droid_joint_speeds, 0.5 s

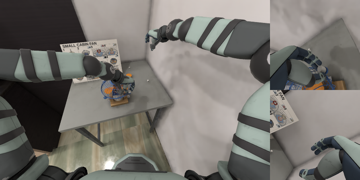R joints 147 6 22 74 2 -13 -26, 685 -74 321, 46 9 -88, 78 44 45, 48, tips 13 8 105, 20 69 105, 5 69 105, -9 34 55. L joints 143 26 48 114 29 -12 -42, 477 44 149, 0 0 -100, -70 72 0, 17, tips 13 -24 104, 20 -53 105, 6 -54 106, -9 -34 51. Torso joints 611. Base. Camera 133 2 542, 66 1 -75, 2 -100 0

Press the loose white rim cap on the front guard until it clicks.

[0.00, 0.00, 0.00, 0.00, 0.00, 0.00, 0.00, 0.40, 0.000, 0.000, 0.000, 0.000, 0.000, 0.000, 0.000, 0.000, 0.000, 0.000, 0.000, 0.000, 0.05, 0.00, 0.02, -0.03, 0.02, -0.07, 0.02, 1.00, -0.001, -0.017, 0.002, 0.000, 0.016, 0.000, 0.000, 0.023, 0.000, 0.000, -0.001, 0.004, 0.000, 0.000, 0.000, 0.000]
